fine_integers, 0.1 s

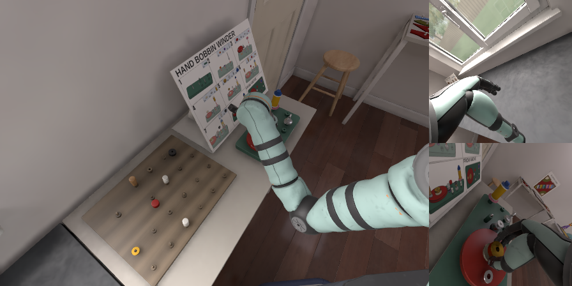R 187 -580 62, 0 0 -100, -84 -54 0, 24, tips 11 21 104, 20 58 105, 5 57 105. L 537 159 319, 0 0 -100, -100 0 0, 81, tips 13 10 103, 18 -89 104, 3 -90 105. Base. Camera 402 -136 612, -7 -60 -79, -100 8 3
18664,-58017,6175,27529,-15039,3,2421,1126,2074,10404,1997,5767,10532,513,5743,10485,53705,15855,31856,22219,-22208,-55,8060,1275,1032,10332,1780,-8903,10426,344,-8951,10525,0,0,0

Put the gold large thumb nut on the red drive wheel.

18669,-58042,6099,27560,-15004,-38,945,1326,2674,10304,1955,5501,10439,530,5522,10406,53731,15864,31851,22216,-22204,-59,8060,1275,1032,10332,1780,-8903,10426,344,-8951,10525,-1,3,-1
